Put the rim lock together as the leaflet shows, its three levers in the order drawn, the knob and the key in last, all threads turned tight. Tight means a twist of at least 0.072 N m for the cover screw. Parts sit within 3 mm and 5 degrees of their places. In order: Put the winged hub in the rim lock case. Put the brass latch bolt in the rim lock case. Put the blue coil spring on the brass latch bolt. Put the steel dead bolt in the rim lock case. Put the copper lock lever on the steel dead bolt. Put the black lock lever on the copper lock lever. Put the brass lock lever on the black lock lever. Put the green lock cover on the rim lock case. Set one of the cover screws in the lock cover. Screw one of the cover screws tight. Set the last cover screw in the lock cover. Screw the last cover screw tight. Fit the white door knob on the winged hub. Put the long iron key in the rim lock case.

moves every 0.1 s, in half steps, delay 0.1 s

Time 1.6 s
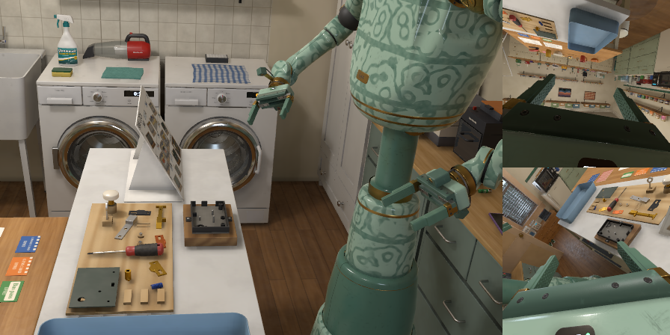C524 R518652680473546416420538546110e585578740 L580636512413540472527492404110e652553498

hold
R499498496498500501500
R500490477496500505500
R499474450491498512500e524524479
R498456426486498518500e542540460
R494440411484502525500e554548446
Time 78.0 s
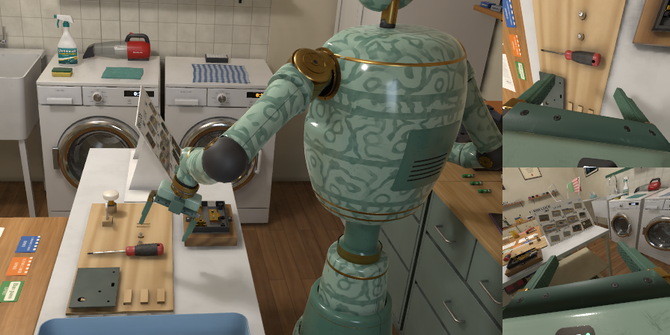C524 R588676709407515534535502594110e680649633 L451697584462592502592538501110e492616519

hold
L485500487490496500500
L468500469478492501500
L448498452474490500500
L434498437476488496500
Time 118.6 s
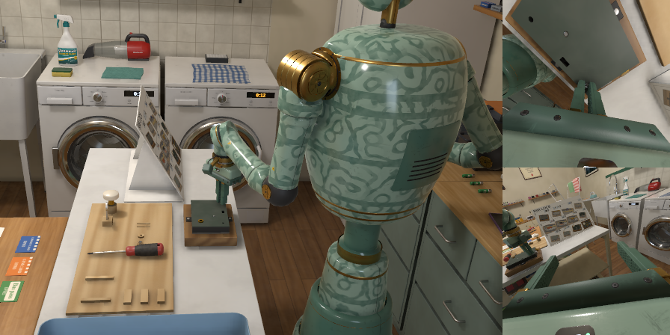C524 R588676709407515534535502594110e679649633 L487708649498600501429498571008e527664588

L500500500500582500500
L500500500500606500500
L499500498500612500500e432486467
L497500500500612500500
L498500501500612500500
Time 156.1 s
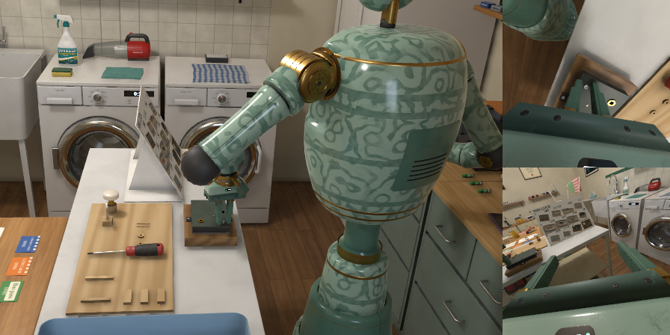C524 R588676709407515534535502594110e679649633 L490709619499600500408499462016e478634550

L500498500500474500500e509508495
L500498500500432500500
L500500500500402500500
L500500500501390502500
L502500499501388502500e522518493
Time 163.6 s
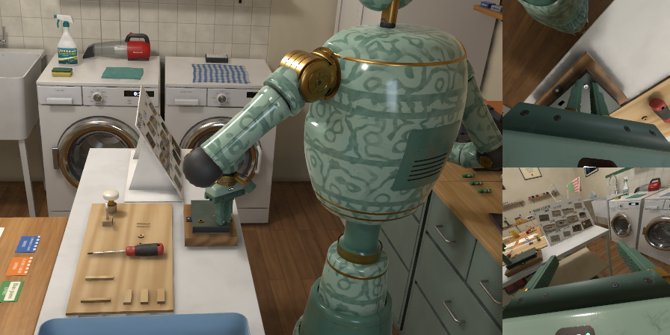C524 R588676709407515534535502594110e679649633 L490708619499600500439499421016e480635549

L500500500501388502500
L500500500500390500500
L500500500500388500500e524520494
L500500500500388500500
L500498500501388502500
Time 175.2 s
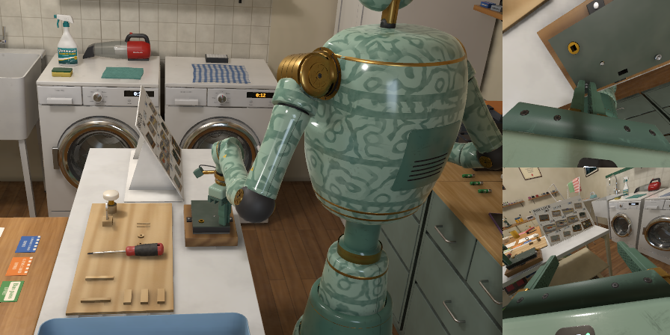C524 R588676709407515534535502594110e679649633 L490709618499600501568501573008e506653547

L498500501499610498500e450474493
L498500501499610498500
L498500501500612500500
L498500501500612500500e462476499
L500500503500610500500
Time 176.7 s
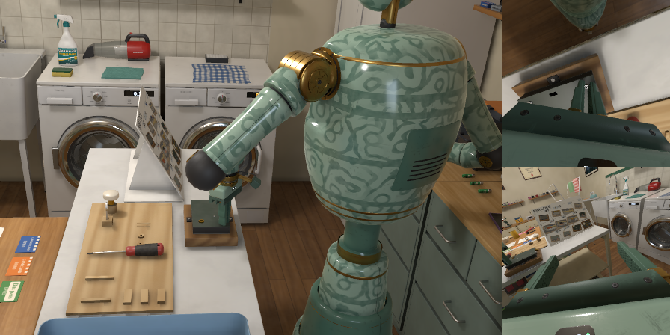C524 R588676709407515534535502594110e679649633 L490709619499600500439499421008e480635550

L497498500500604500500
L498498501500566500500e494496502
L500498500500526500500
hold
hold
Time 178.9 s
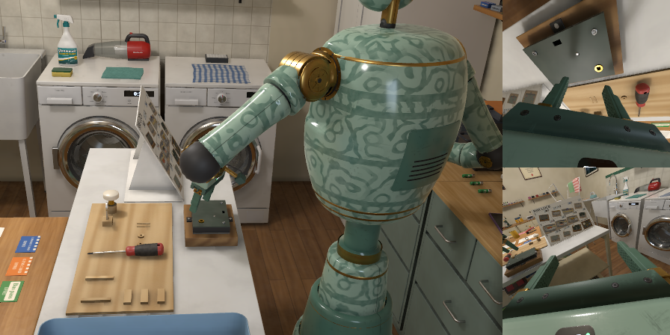C524 R588676709407515534535502594110e680649633 L469699626472594521466511407064e479630544

L443500518523438497500
L439500519522436493500
L439500519523436490500
L440500521523438490500
L440500521523438490500
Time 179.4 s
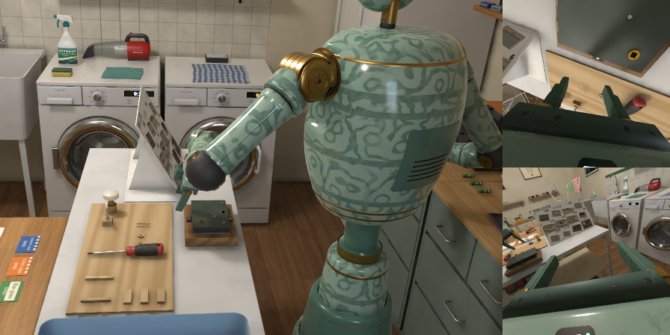C524 R588676709407515534535502594110e680649633 L453699631466591522523531408064e482637548

L439498519524438489500e518532529
L439498519525436490500
L440500521525436490500
L440500521525438490500
L440500521524438489500
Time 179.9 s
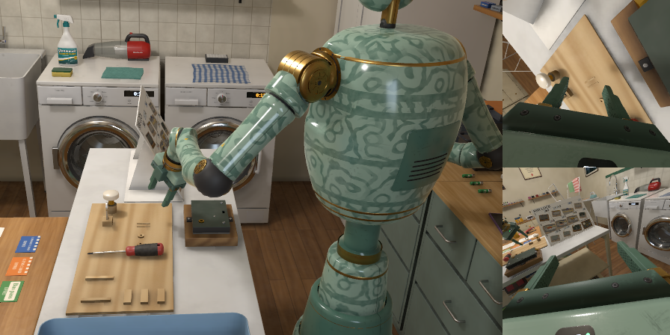C524 R588676709407515534535502594110e680649633 L437699636463590522571543445064e485645557

L440498521525438490500
L439498522525438490500
L440498521527438489500
L440498521527438489500
L439500519527440489500
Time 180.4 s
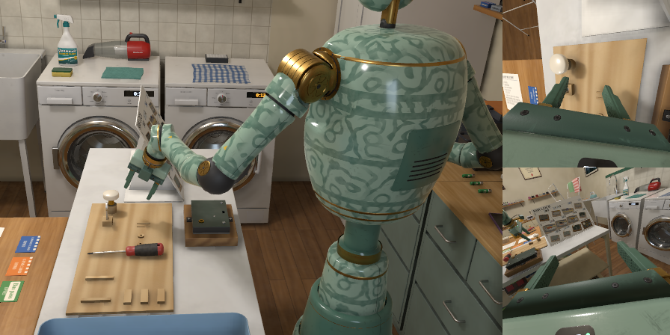C524 R588676709407515534535502594110e680649633 L421699642461589522592540504064e486649571

L442498520528444484500
L448498518528450478500
L452498517530456474500
L455498514529460472500
L463496514526464475500
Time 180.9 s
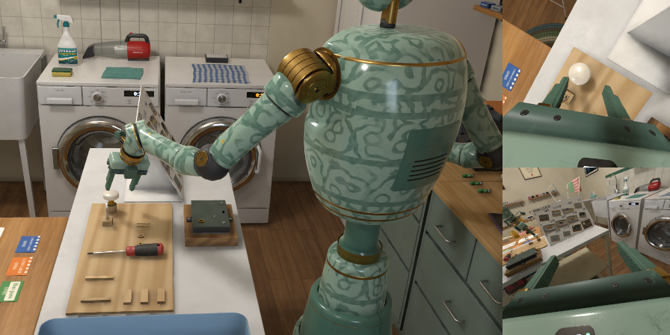C524 R588676709407515534535502594110e680649633 L407699646469590530585512551064e482645586

L469498512520470480500
L481498507511482489500
hold
hold
L500498497
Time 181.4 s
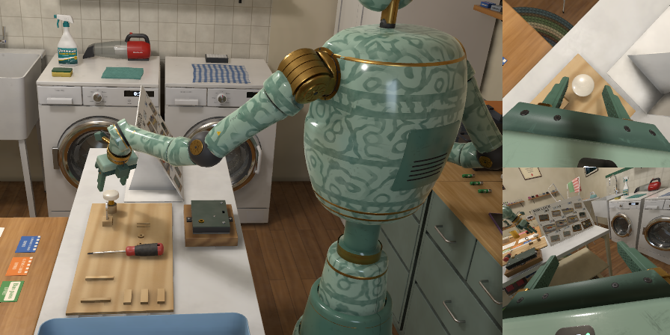C524 R588676710407515534535502594110e680649633 L403699648473590534577498564064e478641591

L500502497
L499514496
L499528496
L498532497
L499530498
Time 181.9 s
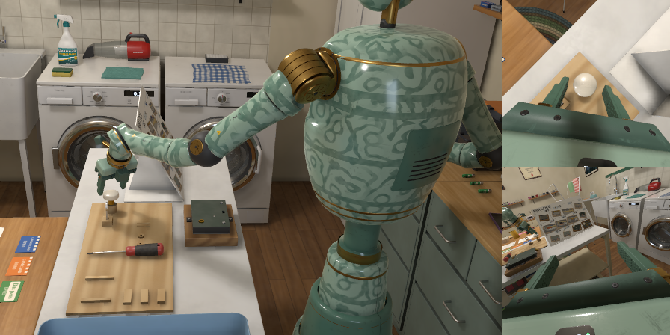C524 R588676709407515534535502594110e680649633 L402704647473590534577499564064e478641592

L500522500
L502518499
L502510499
hold
hold
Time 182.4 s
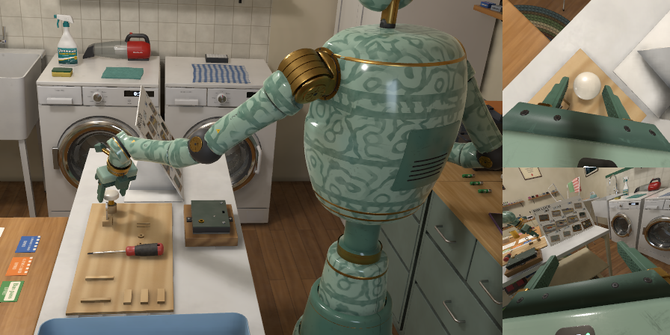C524 R588676710407515534535502594110e680649633 L402708647473590534577499564064e478640593

L500500500500500500493
hold
L500498500500500500493
hold
L502498499500500500493
hold
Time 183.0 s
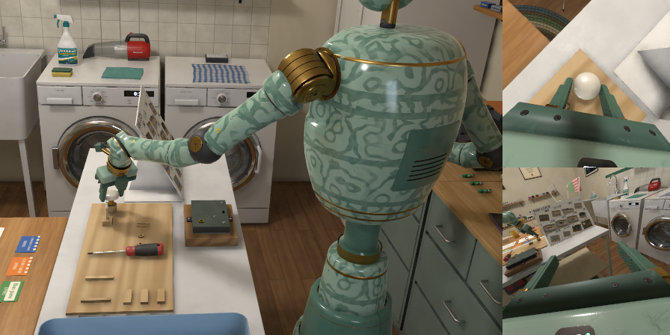C524 R588676710407515534535502594110e680649633 L402708647473590534577499563047e478640593

L500500500500500500493
hold
L500500500500500500493
hold
hold
L503468500
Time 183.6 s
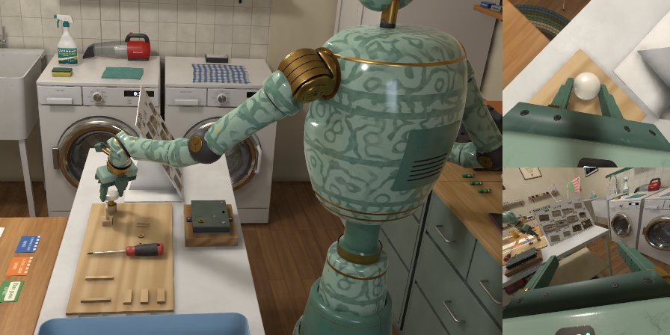C524 R588676709407515534535502594110e680649633 L402708647473590534577499563047e478640594

L509436498
L530422487504500502500
L559428475505500504500
L582448465499498508500e561554422
L595472462493496510500
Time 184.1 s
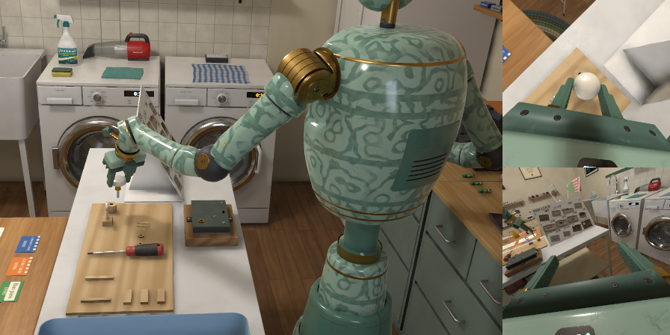C524 R588676709407515534535502594110e680649633 L413691643469589535577501564047e487649578

L599492461487496510500
L602498462484496505500
L603498461479496506500
L605498459476496506500
L605500459476496506500
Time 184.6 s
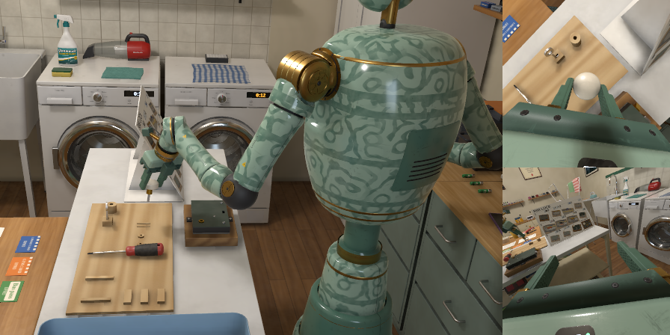C524 R588676709407515534535502594110e680649633 L440690632462590520573516566047e504658565

L602500459481496502500
L601500460495498496500
L596500461510502490500
L586500464522504486500
L572502469528506484500
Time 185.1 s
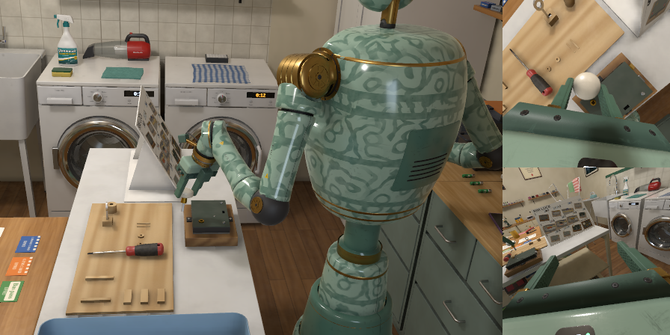C524 R588676709407515534535502594110e680649633 L466690622466592521574513566047e522660552

L554510478525506486500
L539518485518504491500
L521514491
hold
hold
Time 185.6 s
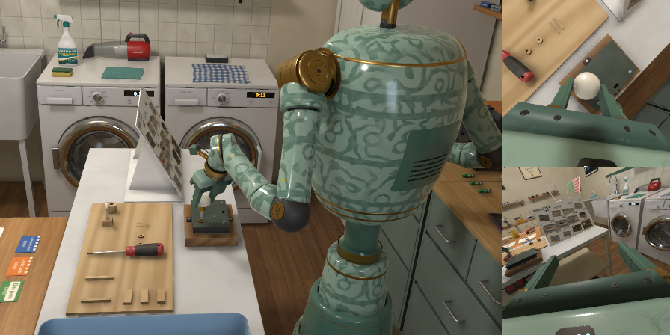C524 R588676709407515534535502594110e680649633 L474693619473590534577499564047e530656541

hold
L500502500499502496500
L500504500500504493500
L500506500
L500508500
L500510500
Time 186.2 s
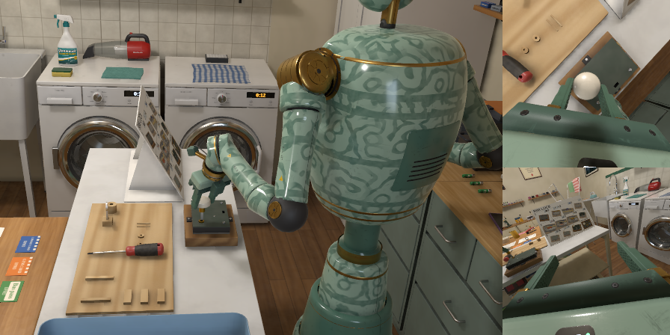C524 R588676709407515534535502594110e680649633 L474694619477591534578496563047e529655541

L500508500
L500504500
hold
L502500499
hold
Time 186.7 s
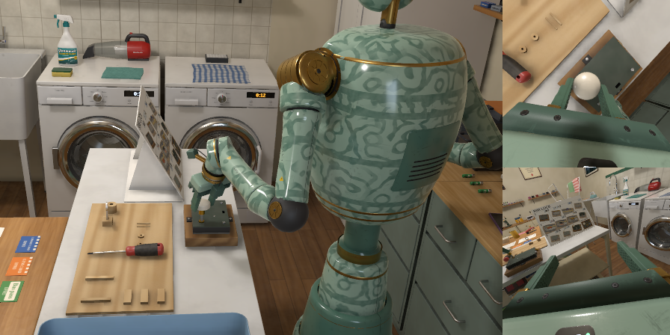C524 R588676709407515534535502594110e680649633 L474696619477591534578496563047e529655541

hold
L500502500500504500500
L498506501498506501500
L500512500
L500516500
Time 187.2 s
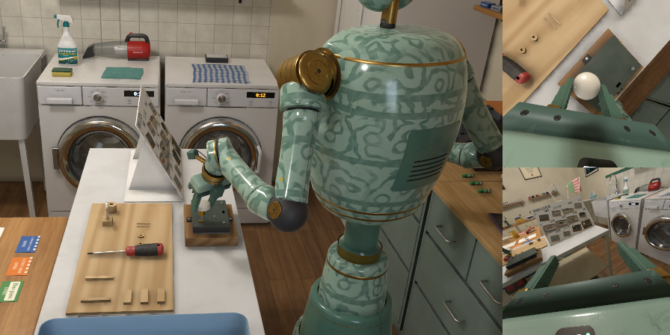C524 R588676709407515534535502594110e680649633 L474697619477591534579497561047e528655541

L502516499
L501510502
L500508500
L500506500
L502504499
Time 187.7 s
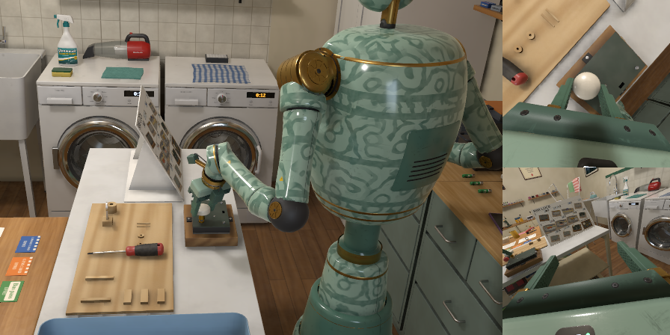C524 R588676709407515534535502594110e680649633 L474701619477591534579497561047e529655541

hold
hold
L500500500500500500515
Le504502505
hold
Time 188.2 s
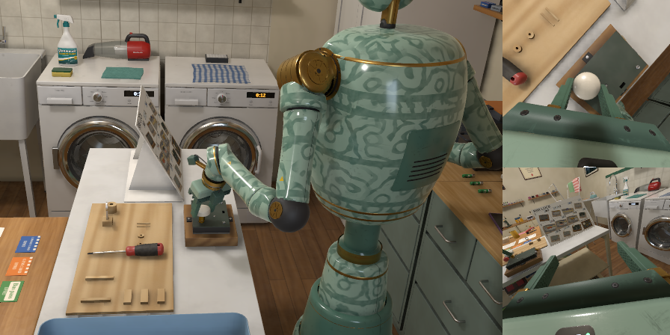C524 R588676709407515534535502594110e680649633 L474701619477591534579498561062e530656541

hold
hold
hold
L497468500
L488442501499496498493
L456446506502482496500
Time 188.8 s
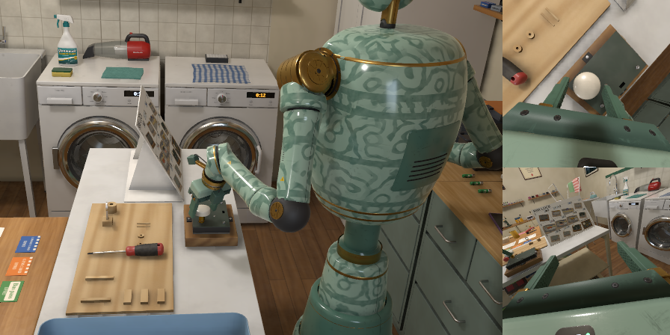C524 R588676709407515534535502594110e680649633 L474697619477591534579497561061e528656542

L422468510502468493493
L399486513502458496500
L391494513500454500494
L393498512498452504500
L396500512495452506500
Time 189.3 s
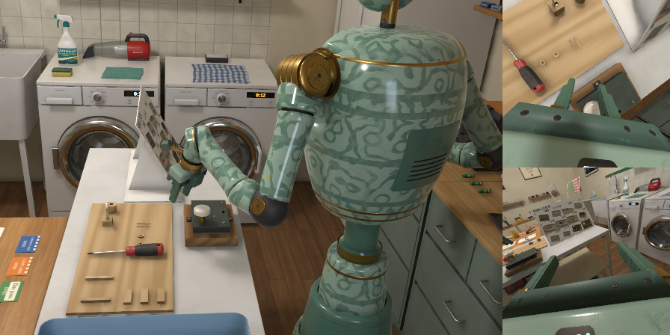C524 R588676709407515534535502594110e680649633 L448691622468591525551495586042e514660557

L397500514493454510500
L397500514491454512500
L396498512493452508500
L396498512496452505500
L396502512500454503500
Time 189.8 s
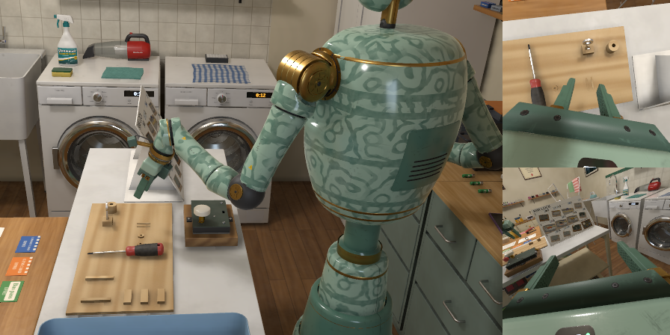C524 R588676709407515534535502594110e680649633 L424691625457590506515501599042e500657579

L402510510501458502500
L425526507503468500500
L455540504503480500500
L481530502
L494510499
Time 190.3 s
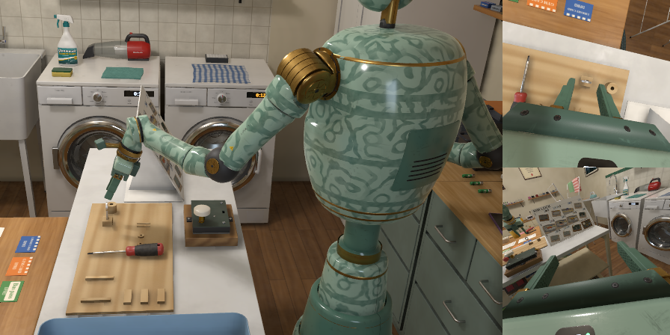C524 R588676710407515534535502594110e680649633 L404697627458591494486499599042e488649590

hold
L500500500501500502500
hold
L500504500
L500514500
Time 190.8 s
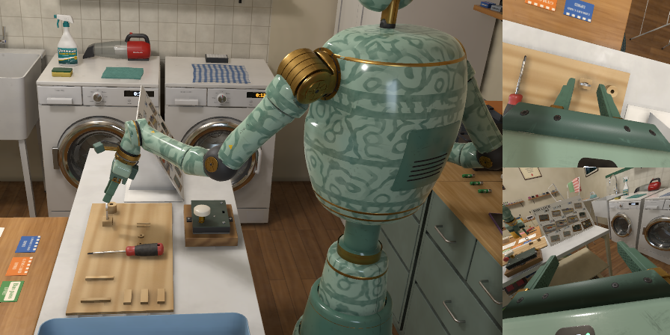C524 R588676710407515534535502594110e680649633 L404698627457590495486499599042e488650590

L498528501
L498532501
L500530500
L500524500
L500518500
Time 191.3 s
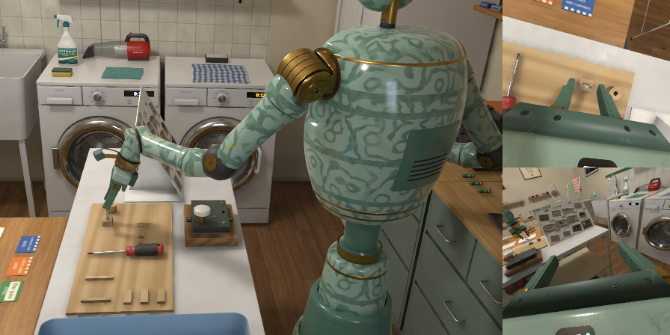C524 R588676710407515534535502594110e680649633 L404705627457590495486499599042e487649590

hold
hold
L502500499
L502500499500500500492
hold
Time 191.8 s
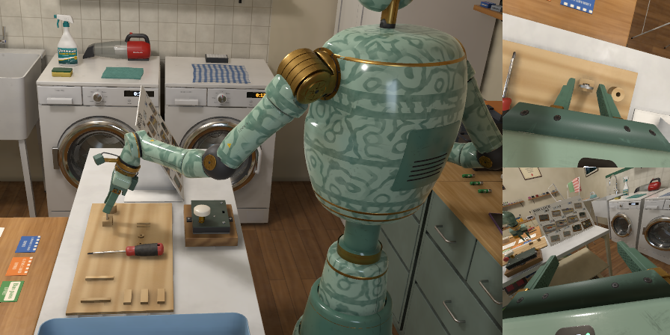C524 R588676710407515534535502594110e680649633 L404706627457590495486499599041e487649590

L500500500500500500492
hold
L500500500500500500492
hold
L500498500500500500492
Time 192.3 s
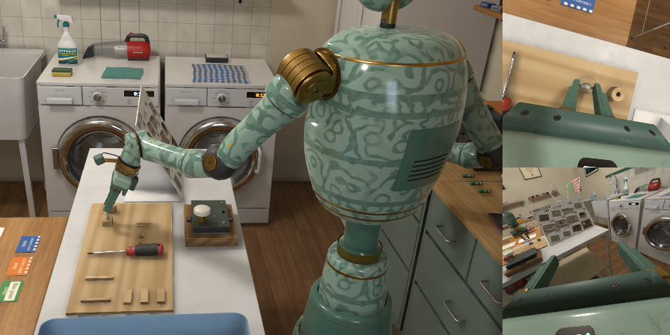C524 R588676710407515534535502594110e680649633 L404706627457590495486499599025e487649590

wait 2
L502500499
hold
L503494500
L506468501502500499500
L514442502504500499500
L538430506516502498500
L563434507525506496500e550534469
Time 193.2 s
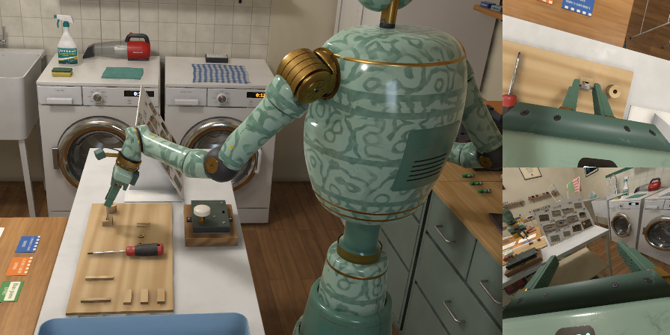C524 R588676710407515534535502594110e680649633 L406698628457590498486496599025e492652588

L578452506529508492500e560538464
L585474505533508490500
L590490506534506489500
L599496507530506487500
L607498508522506486500
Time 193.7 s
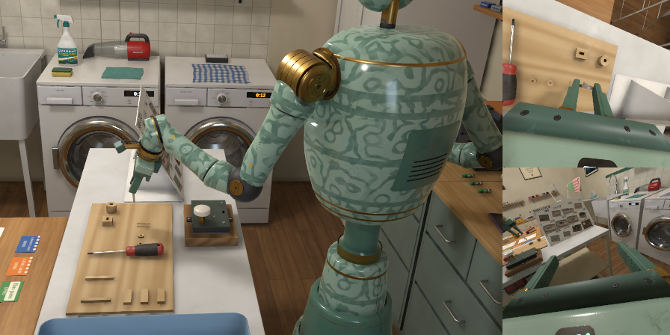C524 R588676710407515534535502594110e680649633 L428690629464590526491469595025e510662579

L610500511513504487500
L610500511506502488500
L610500511500502490500
L609502510486500495500
L603502509474498502500e571502511
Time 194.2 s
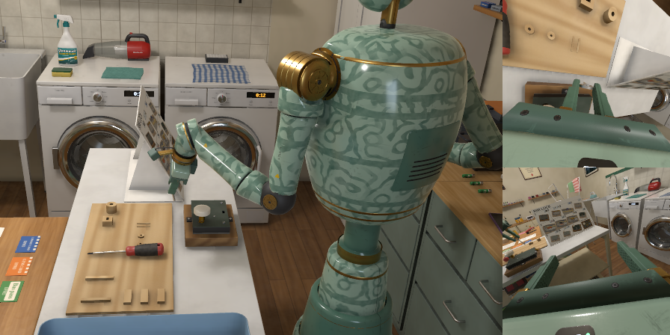C524 R588676710407515534535502594110e680649633 L456689631473591533491464593025e531665578

L596500509468496507500e553498500
L589500510466494511500e535498490
L587500508467494516500e529498488
L586502507468494517500e523498487
L572510505477496516500e517496487
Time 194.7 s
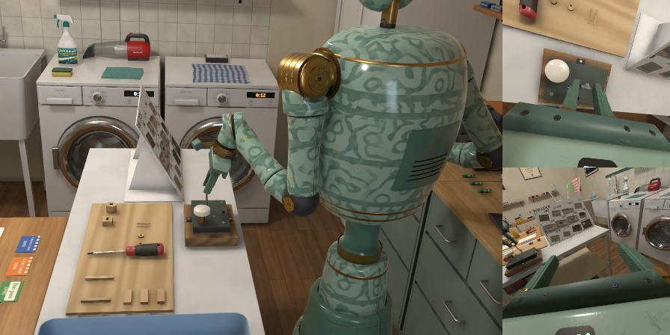C524 R588676709407515534535502594110e680649633 L483690634461592502487493599025e542665576

L551518504486498511500e513498487
L527516502e508498494
Le503500498
hold
hold
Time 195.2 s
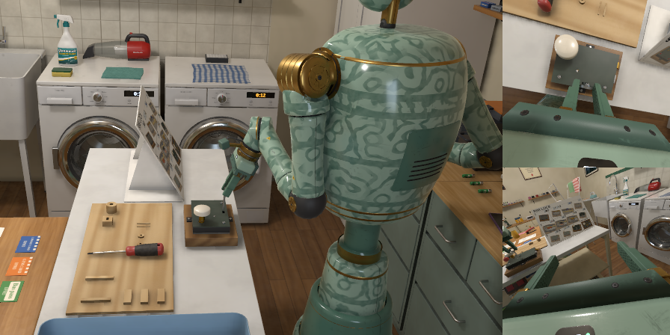C524 R588676709407515534535502594110e680649633 L489693634457590496487498599025e543665574

L500502500501498494500e498500504
L499506498501496489500e495500506
L499510498
L499512498
L499512498
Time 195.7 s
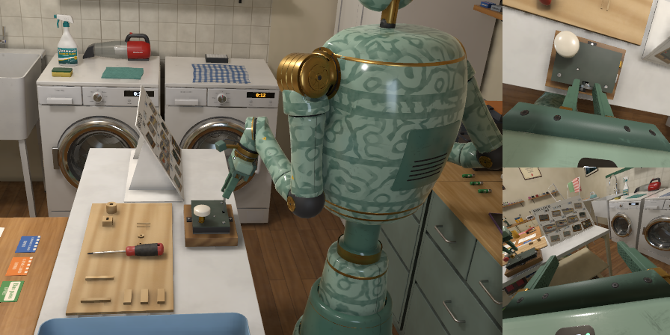C524 R588676710407515534535502594110e679649633 L489695634461592496485498599025e542665574

L500510500
L500512500
L500514500
L500510500
hold
